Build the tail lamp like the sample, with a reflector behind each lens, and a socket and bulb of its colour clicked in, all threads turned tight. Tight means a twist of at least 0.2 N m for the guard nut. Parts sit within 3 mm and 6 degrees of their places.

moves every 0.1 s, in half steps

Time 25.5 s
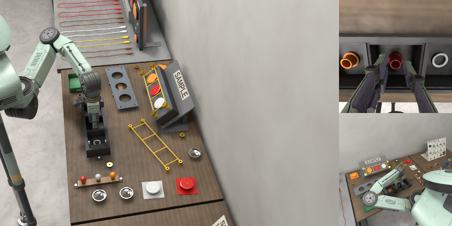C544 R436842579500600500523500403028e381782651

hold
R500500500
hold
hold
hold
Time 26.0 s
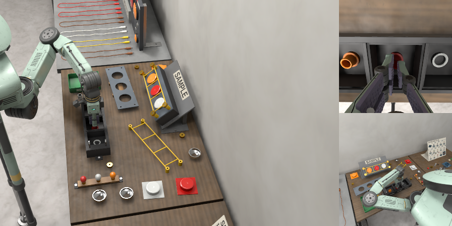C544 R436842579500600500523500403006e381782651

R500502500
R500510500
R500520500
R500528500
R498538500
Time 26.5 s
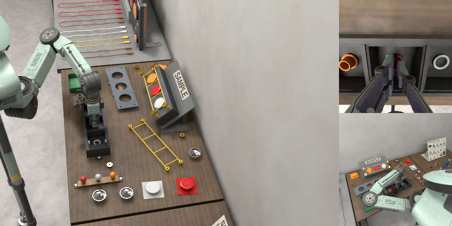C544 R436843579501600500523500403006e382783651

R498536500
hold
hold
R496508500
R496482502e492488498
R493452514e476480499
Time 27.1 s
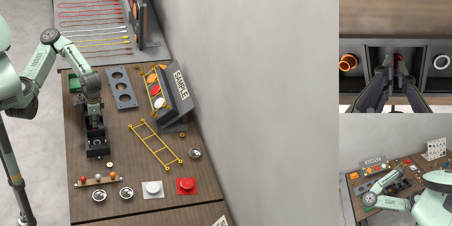C544 R436843579500600500523500403006e381783651

R491432530e458478504
R487454561
R482486583
R480510589
R484524577500500500500
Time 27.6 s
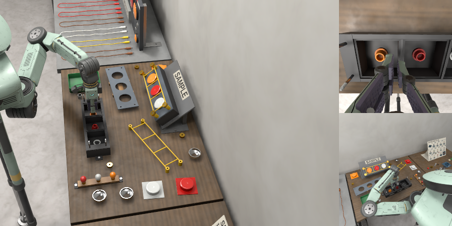C544 R432834595500600500523500403006e365786654

R490538547
R495544520
R498538504e496512502
R500532500e496506502
R500530500
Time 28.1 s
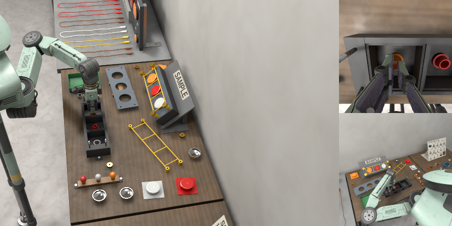C544 R431843601500600500523500403006e359792655

R500536500
R500540500
hold
hold
R500504500
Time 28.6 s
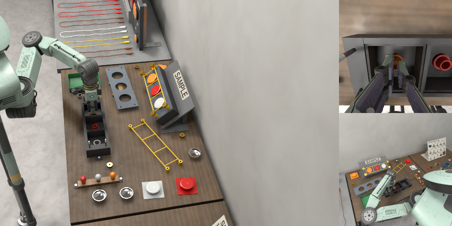C544 R431844601501600500523500403006e359792656

R500472500
R498428502
R494400506500504500536e492454490
R487408521500520500500e475458489
R478428535500540500500e455464486
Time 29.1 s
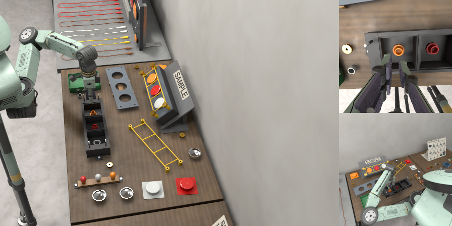C544 R429825604500600500514500401016e357785654

R472452541500558500500e441470487
R470474543500570500500e441482487
R472492543500574500500e447498490
R472500543500574500500e449504490
R472504541500574500500e449506490
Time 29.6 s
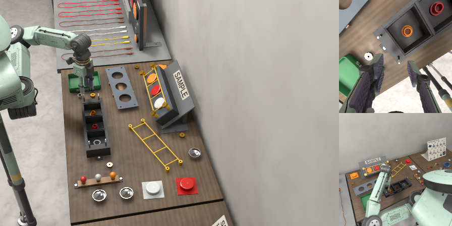C544 R421820615500600500453500412042e342782651

R472510543500576500500e445494483
R472516543500576500500e447498482
R472518543500574500500e451504484
R472526541500574500500e453508484
R472536543502570500500e455520488
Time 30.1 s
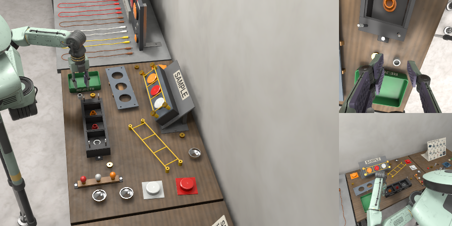C544 R414825627500600499408500461042e329783647

R474558539502550500500e462542496
R478574533500526500500e464550498
R487574521
R494560508
R500534500
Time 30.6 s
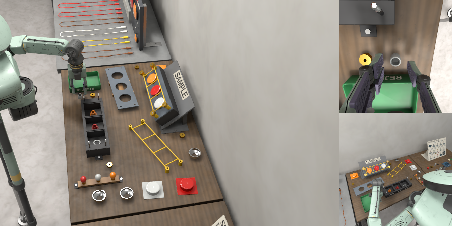C544 R410842633500600499403500478042e322794646

hold
hold
hold
R498512502
R498522502
R500522500
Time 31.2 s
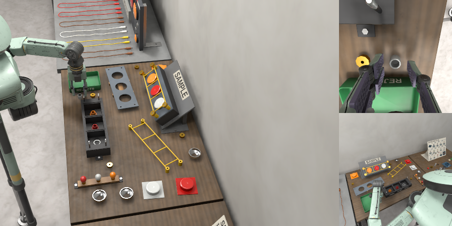C544 R410845633500600500403500477042e321796646

R500516500
hold
hold
R500500500
hold
R500500500500500500469
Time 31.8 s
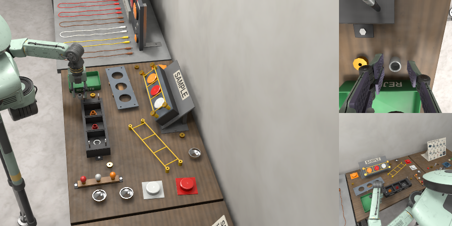C544 R410847633500600500403500477042e321797646

hold
hold
hold
hold
hold
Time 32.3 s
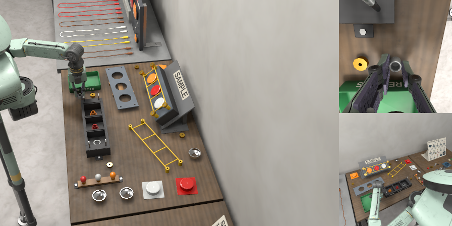C544 R410847633500600500403500477021e321797646

hold
hold
R500496500
R500472500
R500444500e502468496
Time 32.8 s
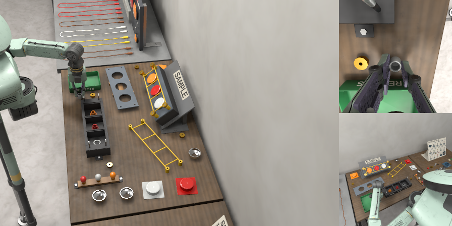C544 R410845633500600500403500477020e321796646

R502418498e504450494
R504406492e507432488
R511406473500494500500e517424487
R520418451500484500500e529426489
R531442426500464500500e539422488
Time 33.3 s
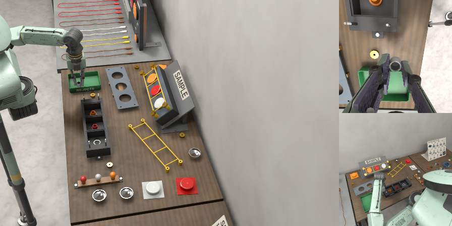C544 R412822628500600501404500472020e325779644

R536468410498444500500e552436494
R539488402498434500500e571466511
R539502402498432500500e585492524
R543508402498428500500e601494523
R546508404500428500500e609492519
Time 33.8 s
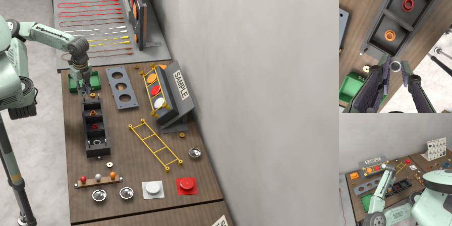C544 R422818603500600500434500425020e344770646

R541508402500430500500e615494513
R537508402498432500500e614496503
R537508400498430500500e618496494
R537508400500430500500e623496484
R539512400500430498500e627500476
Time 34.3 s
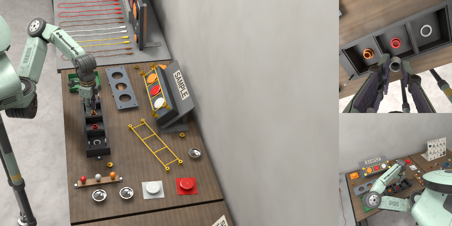C544 R433820577499600501490501400020e375767646

R539520402500434498500e627512472
R534536414498456498500e625540474
R529550429498480500500e619568478
R518554457e576560488
R507550482
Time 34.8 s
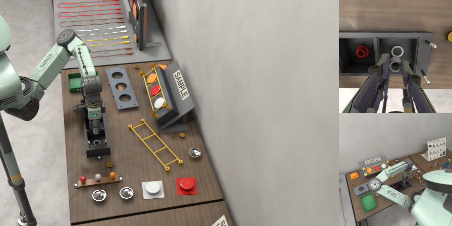C544 R441830557499600500523500403020e405777639

R500530496
hold
hold
hold
R500524500
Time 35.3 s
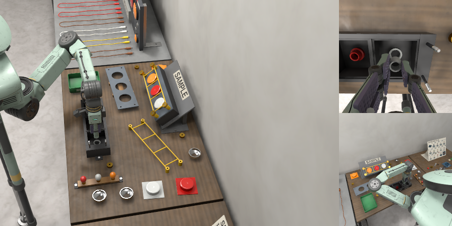C544 R441834556500600500523500403020e406779640

R500546500
R500550500
R500540500
R500532500
R500524500
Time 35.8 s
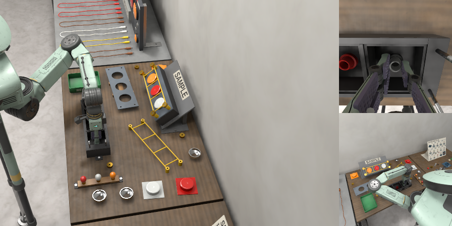C544 R441844556500600500523500403020e408783640

R498532500
R498538500
R498536500
hold
hold
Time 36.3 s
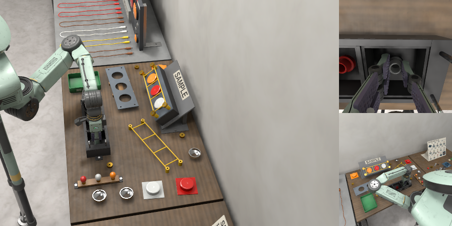C544 R441847556501600500523500403020e408784641

R498514500
R498506500
R498502500
R498498500
R498496500
Re496488500
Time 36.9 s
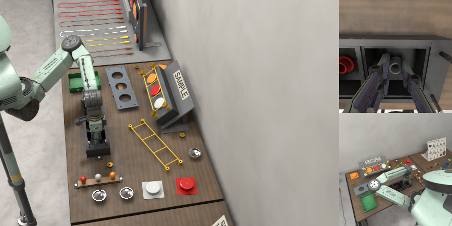C544 R441847556500600500523500403020e408785641

hold
hold
R498496500500500500512
hold
hold
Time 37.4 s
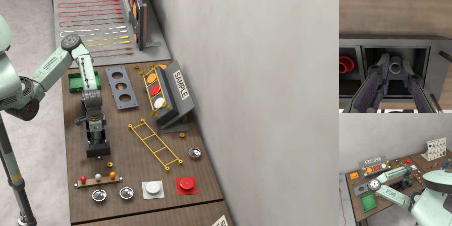C544 R441846556500600500523500403023e408783640

hold
hold
hold
R500496500
R500470500
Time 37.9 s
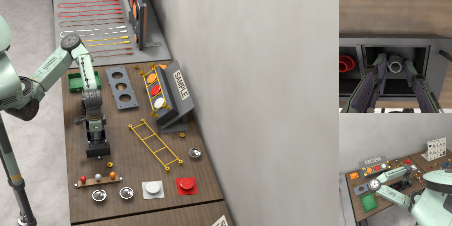C544 R441846556500600500523500403032e407783640

R502440500
R506416492
R511404479500500500540
R526416453500500500540
R541438430500500502540e575484434
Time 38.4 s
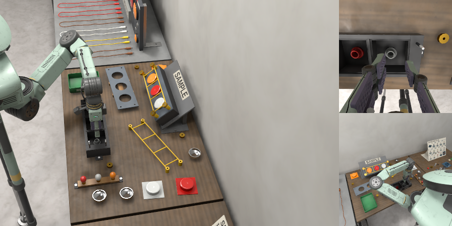C544 R444826552501600500523500403038e410775636

R550466412e592496420
R554490405
R555504401
R555510401500500498500
R555512401
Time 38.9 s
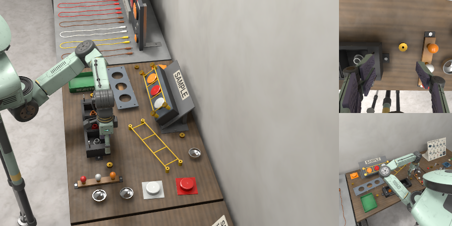C544 R457822528499600500523501403073e431773613

R557512399e564524403
R556514403e558532403
R555516401e547524400
R556522403e535516402
R554534405e530520405
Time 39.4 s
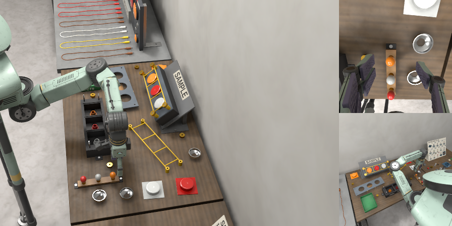C544 R472825502499600500523501403073e445778587

R544554422e524530421
R535568440e519536443
R520572465e515536469
R509562484e510528490
R502540498
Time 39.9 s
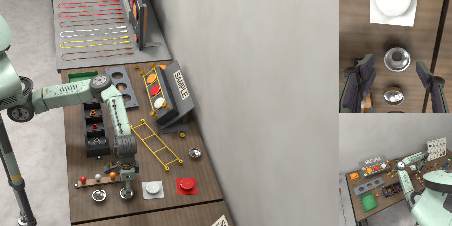C544 R479841489499600500523501403073e449786574

R500514500
hold
hold
R500512498
R500520496
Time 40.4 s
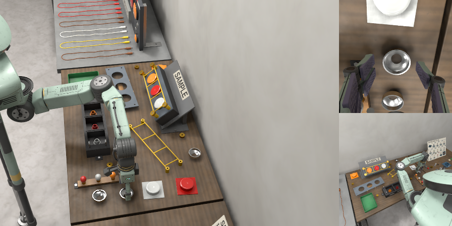C544 R480843489500600500523500403073e450787574

R500522496
R500516498
hold
hold
R500500500
hold
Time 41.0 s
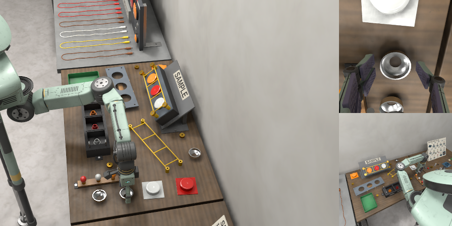C544 R479847488500600500523500403073e450789574

R500500500500500500474
hold
hold
hold
hold
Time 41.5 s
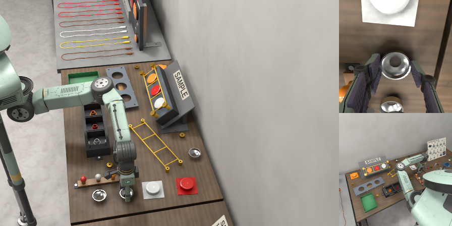C544 R479847488500600500523500403053e450789574

hold
hold
hold
R500496500
R500470500
R500440502
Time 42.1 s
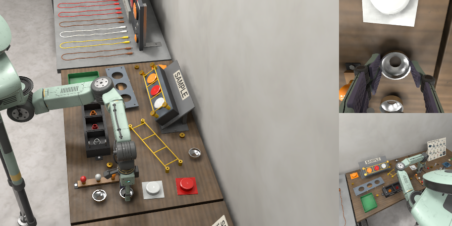C544 R480845489500600500523500403052e450788574

R494414510e486454505
R489404525e483446517
R476410549
R465432574
R458458592
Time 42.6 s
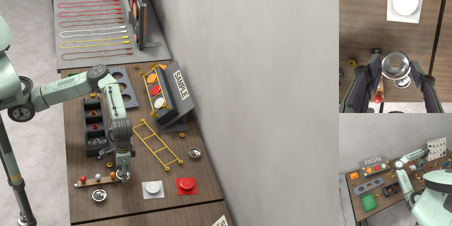C544 R475823498501600500523499403052e445777583

R455476598e467484598
R451488602e461488600
R451492602e457496600
R451494602e454504596
R451494602e448508595
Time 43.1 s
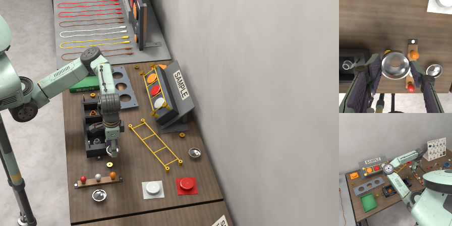C544 R462819524501600499523499403052e435775609

R451494604e442510593
R451494602e436512589
R451496602
R453496602
R453496604e410510578
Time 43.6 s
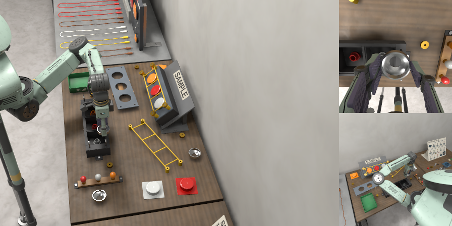C544 R450817550501600499523499403052e417779632

R451500604e393500575
R451512598e391506567
R454528594e387510559
R464556578e404524549
R474574553e436540535
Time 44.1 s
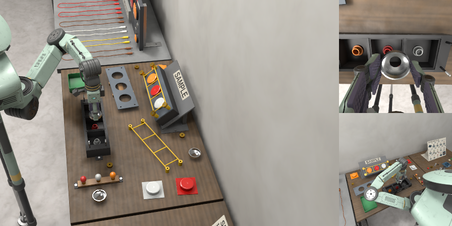C544 R438823575500600500523500403052e389782649

R487574527
R494560510
R498534502
hold
hold
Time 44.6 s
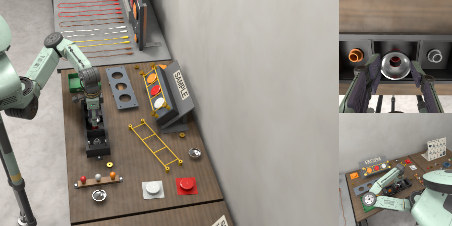C544 R436835579500600500523500403052e385790652

hold
R500506500
R500514500
R500522500
R500524500
R500524500
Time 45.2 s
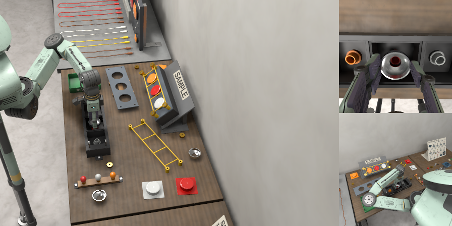C544 R436839579500600500523500403052e385792652

R500522500
R500516500
R500512500
hold
hold
